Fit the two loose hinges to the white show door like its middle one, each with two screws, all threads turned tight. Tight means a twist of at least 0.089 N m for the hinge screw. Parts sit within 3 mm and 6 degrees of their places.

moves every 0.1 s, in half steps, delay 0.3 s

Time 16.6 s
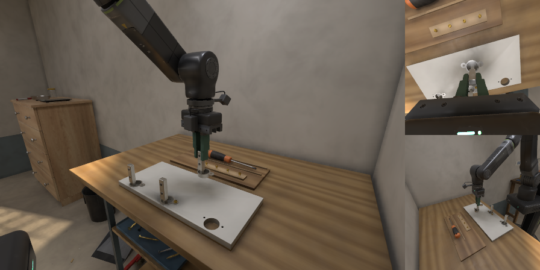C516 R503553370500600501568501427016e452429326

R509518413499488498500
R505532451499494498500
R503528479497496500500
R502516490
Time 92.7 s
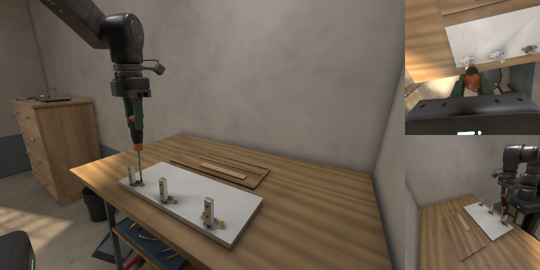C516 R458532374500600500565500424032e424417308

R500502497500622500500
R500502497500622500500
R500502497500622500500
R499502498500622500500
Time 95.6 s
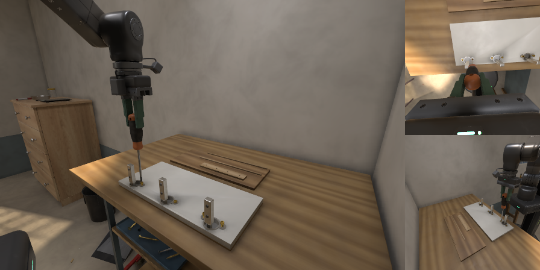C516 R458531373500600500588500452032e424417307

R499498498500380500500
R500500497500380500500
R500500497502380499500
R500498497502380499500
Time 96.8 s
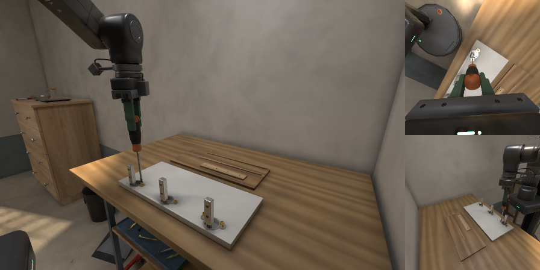C516 R458532373500600500508500600032e424417308

R502502499500622500500
R502502499500622500500
R500502497500622500500
R500502497500622500500
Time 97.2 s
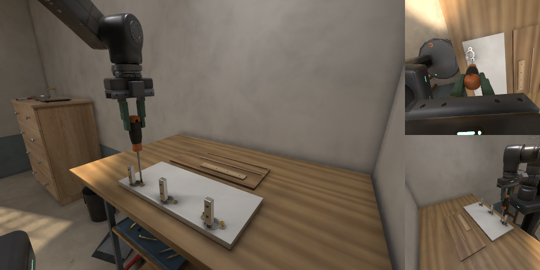C516 R458532373500600500576500564032e424417308

R500502497500622500500
R500502497500622500500
R500502497500624500500
R500502497500624500500
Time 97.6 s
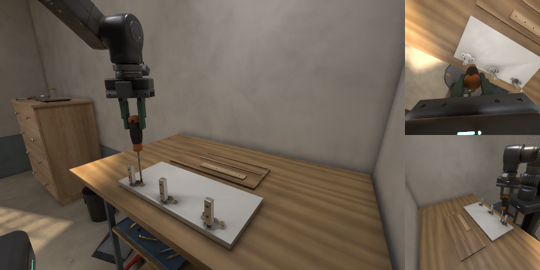C516 R458532373500600500598500480032e424417308

R500502497501622502500
R500502497501622502500
R500502497500622500500
R500502497500622500500
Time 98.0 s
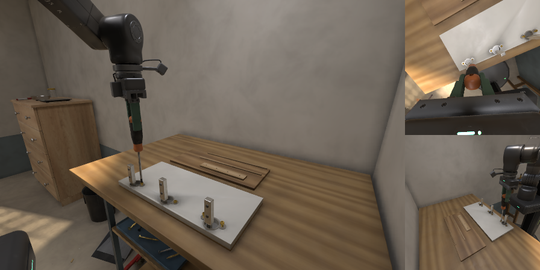C516 R458532373501600500555500416032e424417308

R500502497500622500500
R500502497500622500500
R499502498500622500500
R499502498500624500500
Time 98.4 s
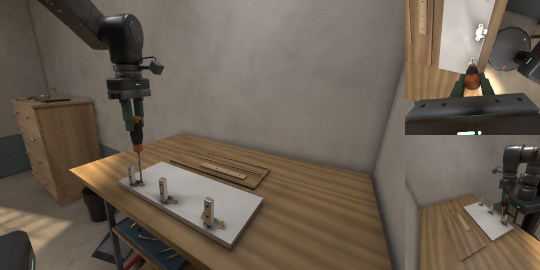C516 R458532373500600500459500409032e424417308

R499502498500616500500
R500502497500572500500
R500502497500526500500
R500502497500506500500
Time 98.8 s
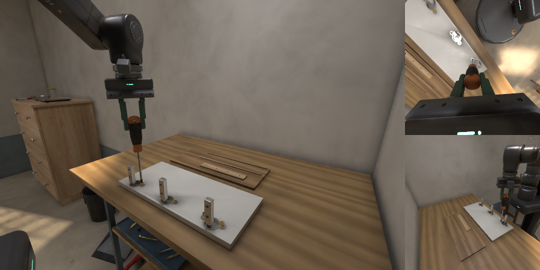C516 R458532373500600500403500476032e424417308

hold
hold
R500496497
R500490497500496500500
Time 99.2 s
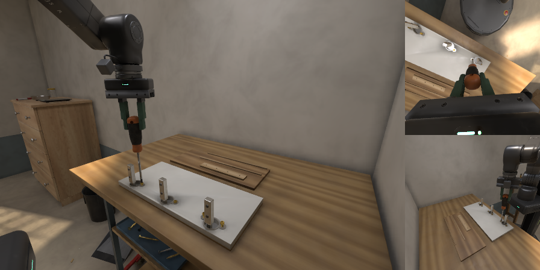C516 R458532373500600500400500507032e424417308

R500490497500464500500
R500494500500428500500
R500498500500402500500
R502498499500388500500
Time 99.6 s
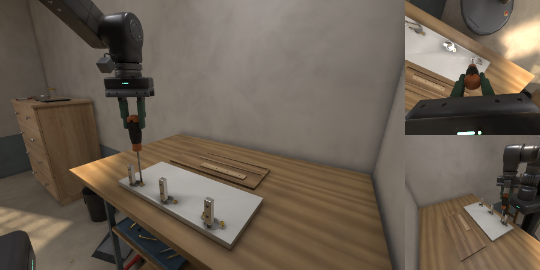C516 R458531373500600500400500506032e424417308

R502498499500382500500
R502498499500380500500
R500500500500380500500
R500500500500380500500
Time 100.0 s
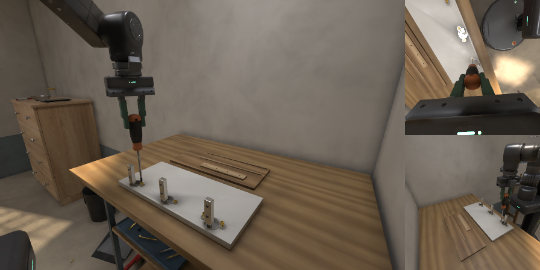C516 R458531373500600500425500434032e424417307

R500498500500380500500
R500498497500380500500
R500498497500380500500
R500500500500380500500
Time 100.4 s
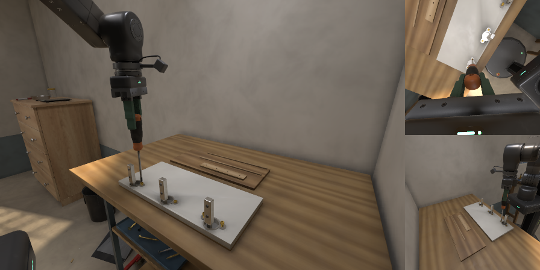C516 R458531373500600500505500400032e424417308

R500500500500380500500
R499498498500380500500
R499498498500380500500
R499498498500380500500
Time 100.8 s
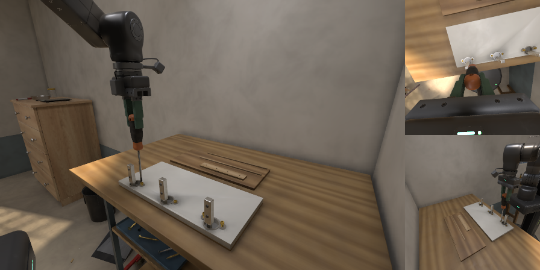C516 R458531373500600500581500442032e424417308

R499500498500380500500
R499498498500380500500
R500498497500380500500
R500498497502380499500
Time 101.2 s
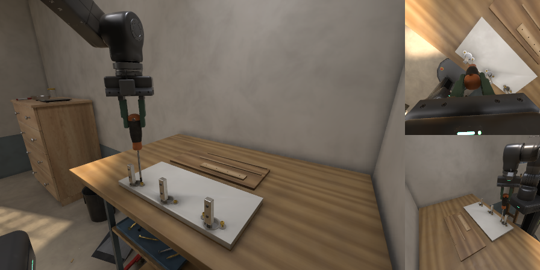C516 R458531373500600500596500527032e424417308

R500500497502380499500
R499500498500388500500
R499506498500428500500
R499510498500480500500
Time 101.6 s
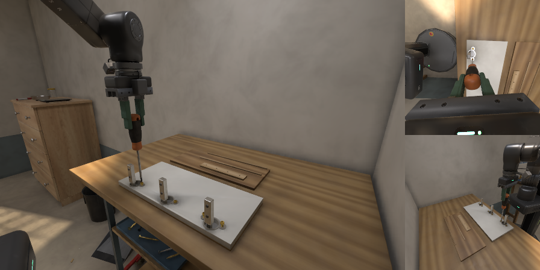C516 R458531373500600500539500592032e424417308

R500508497500532500500
R502504499500572500500
R502502499500600500500
R502502499500614500500
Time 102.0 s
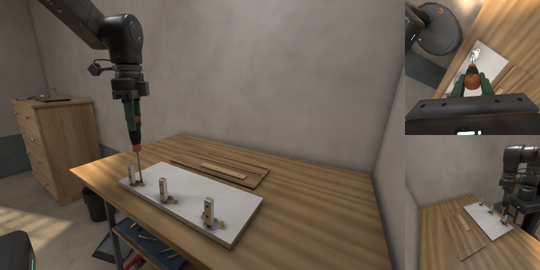C516 R458532373500600500502500600032e424417308

R500502497500620500500
R500502497500622500500
R502502499500622500500
R502502499498622501500
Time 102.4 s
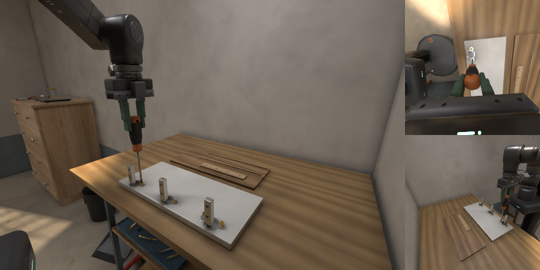C516 R458532373500600500569500572032e424417309

R502502499500624500500
R500502497500624500500
R500502497500622500500
R500502497500622500500
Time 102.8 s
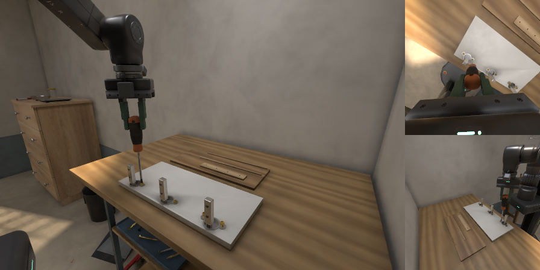C516 R458532374500600500600500491032e424417309

R500502497500622500500
R500502497501622502500
R500502497501622502500
R500502497500622500500
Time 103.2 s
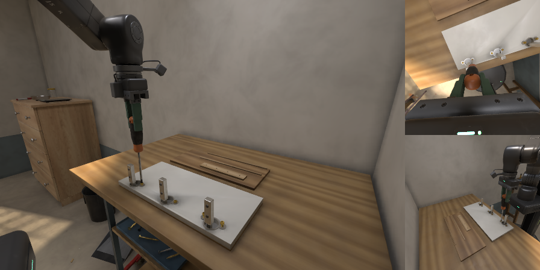C516 R458532373500600500564500423032e424417309

R500502497500622500500
R500502497500622500500
R500502497500624500500
R499502498500624500500
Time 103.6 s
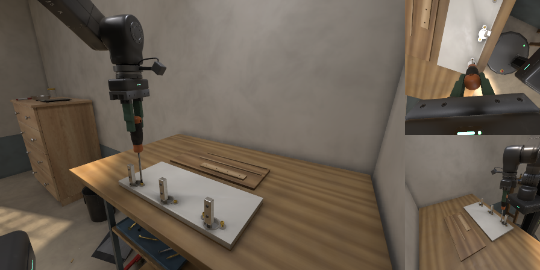C516 R458532373500600500480500402032e424417309

R499502498500622500500
R499502498500614500500
R500502497500572500500
R500502497500528500500
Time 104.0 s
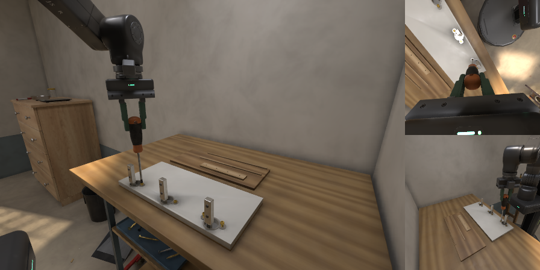C516 R458533373500600500406500465032e424417309

hold
hold
R500496497
R500490497500494500500
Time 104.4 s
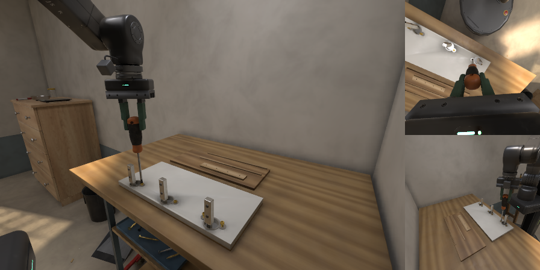C516 R458533373500600500400500508032e424417309

R500490497500464500500
R502494499500430500500
R500498500500402500500
R500498500500388500500
R500498497501382502500
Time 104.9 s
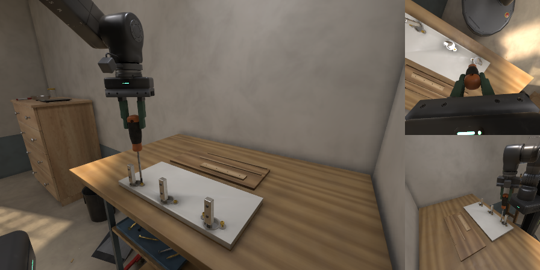C516 R458531373500600500400500496032e424417308

R502498499501380502500
R502500499500380500500
R500500500500380500500
R500498500500380500500
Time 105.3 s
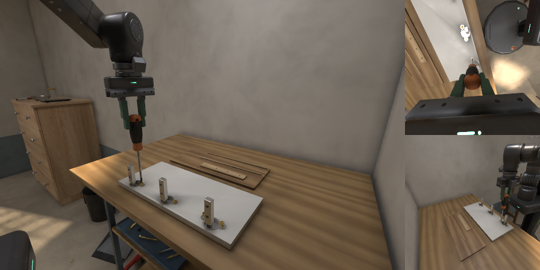C516 R458531373500600500425500434032e424417308

R500498500500380500500
R499498498500380500500
R499500498500380500500
R499498498500380500500
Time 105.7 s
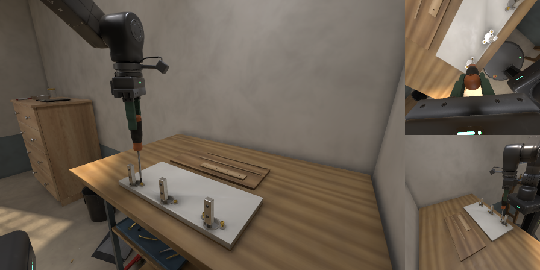C516 R459531373500600500516500401032e424417308

R500498500500380500500
R500498500500380500500
R500500497500380500500
R500500497500380500500
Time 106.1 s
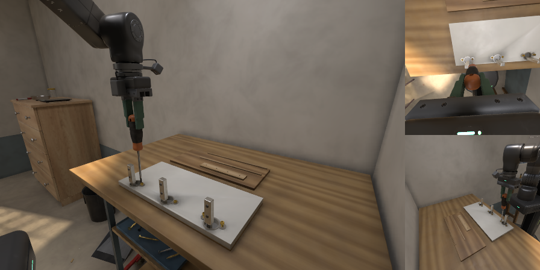C516 R458531373500600500587500451032e424417308

R499498498500380500500
R499498498500378500500
R499498498500378500500
R500498497501380502500
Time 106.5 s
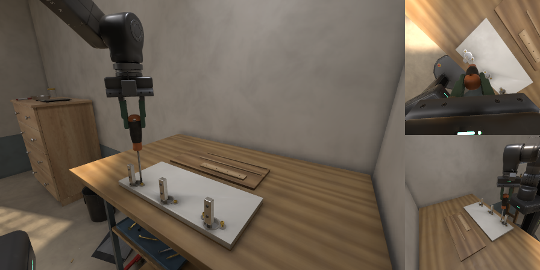C516 R458531373500600500593500537032e424417308

R500500497501388502500
R500506497502430499500
R499512498502480499500
R499508498500532500500
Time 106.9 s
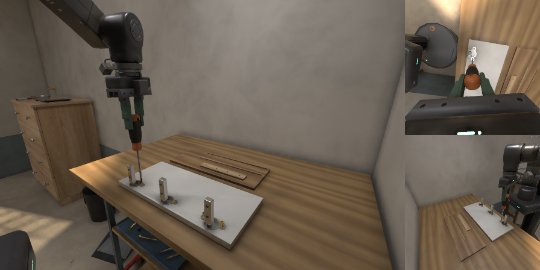C516 R458531373500600500528500596032e424417308

R502502499500570500500
R502502499500598500500
R502502499500614500500
R502502499500620500500
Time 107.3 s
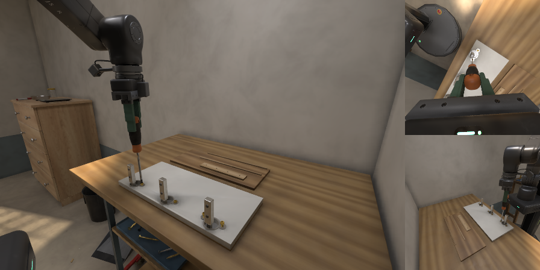C516 R458533373500600500502500600032e424417309

R500502497500622500500
R500502497500624500500
R502502499500622500500
R502502499498622501500
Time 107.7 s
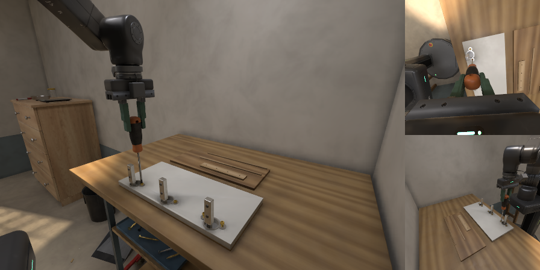C516 R458533374500600500569500573032e424417309

R502502499500622500500
R500502497500622500500
R500502497500622500500
R500502497500624500500
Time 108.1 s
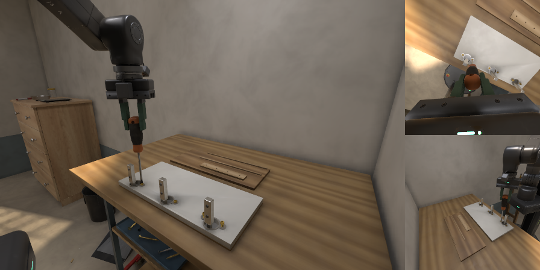C516 R458533374500600500598500481032e424417309

R500502497500624500500
R500502497501622502500
R500502497501622502500
R500502497500622500500
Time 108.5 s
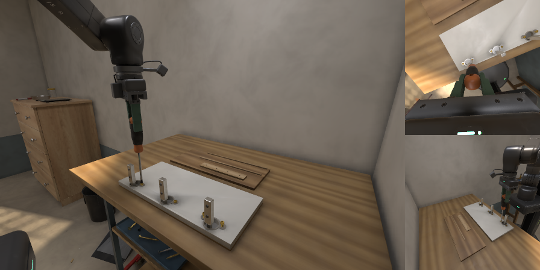C516 R459533373500600500556500417032e424417309

R499502498500622500500
R497502497500622500500
R499502496500622500500
R500502497500622500500
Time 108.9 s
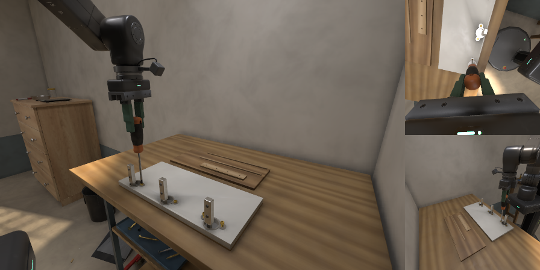C516 R459533373500600500459500409032e424417309

R499502498500616500500
R499502498500574500500
hold
R500502497500506500500
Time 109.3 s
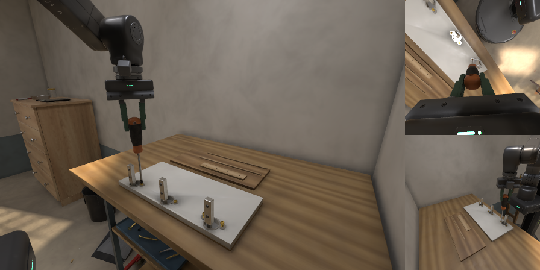C516 R458533373500600500403500475032e424417309

hold
hold
R500496497
R500490497500494500500
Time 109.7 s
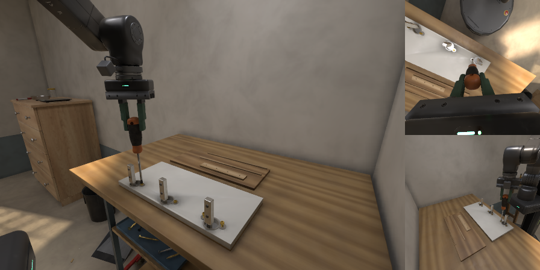C516 R458533373500600500400500507032e424417309

R502490499500464500500
R502494499500430500500
R502498499500402500500
R500498500500388500500
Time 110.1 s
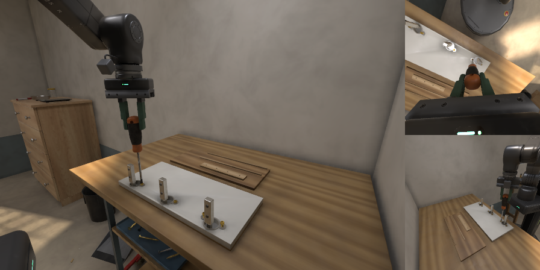C516 R458532373500600500400500502032e424417308

R500498500500382500500
R502500499500380500500
R502500499500380500500
R499498498500380500500
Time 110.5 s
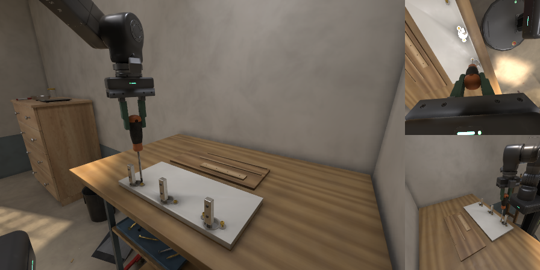C516 R458531373500600500425500434032e424417308

R499498498500380500500
R499498498500380500500
R500500500500380500500
R500498500500380500500
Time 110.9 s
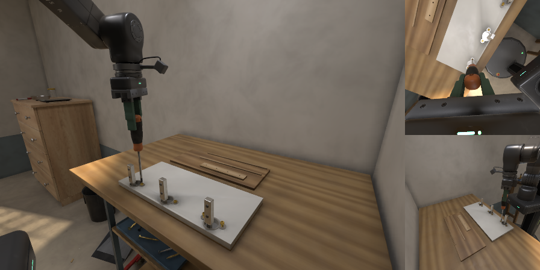C516 R458531373500600500505500400032e424417308

R500498500500380500500
R499498498500380500500
R499500498500380500500
R499500498500380500500
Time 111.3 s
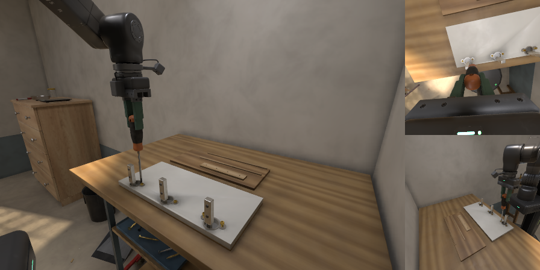C516 R458531373500600500581500442032e424417308

R500498497500380500500
R500498497500380500500
R499498498500380500500
R499500498502378499500
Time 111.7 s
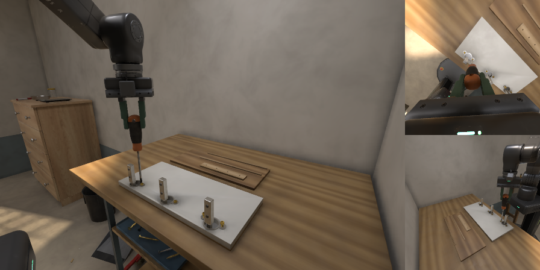C516 R458532374500600500596500527032e424417308

R500498497502378499500
R500500497500388500500
R499506498500430500500
R499512498500480500500
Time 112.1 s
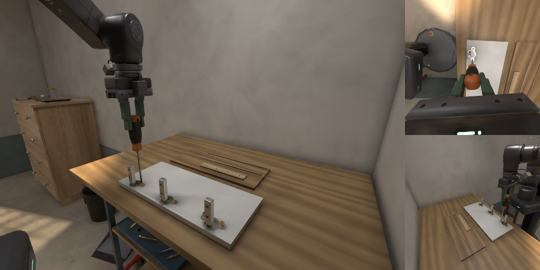C516 R458532373500600500538500592032e424417308

R500508497500532500500
R500502497500572500500
R502502499500600500500
R502502499500614500500
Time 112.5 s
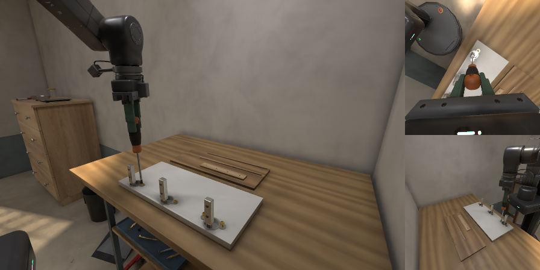C516 R458533373500600500501500600032e424417309

R502502499500620500500
R502502499500622500500
R502502499498622501500
R502502499498624501500
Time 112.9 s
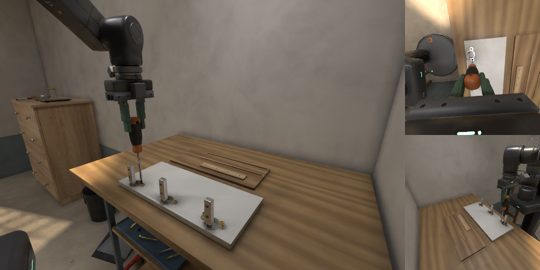C516 R458533373500600501569499573032e424417309

R500502497500624500500
R500502497500622500500
R500502497500622500500
R502502499498622501500
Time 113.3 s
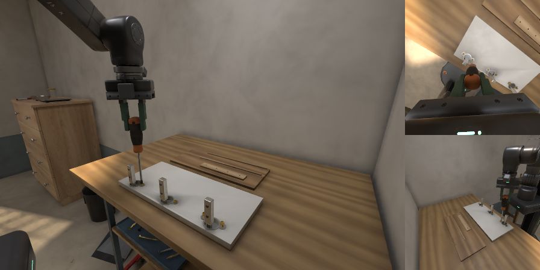C516 R458533374500600500600500491032e424417309

R500502497500622500500
R500502497500622500500
R500502497500622500500
R500502497501624502500
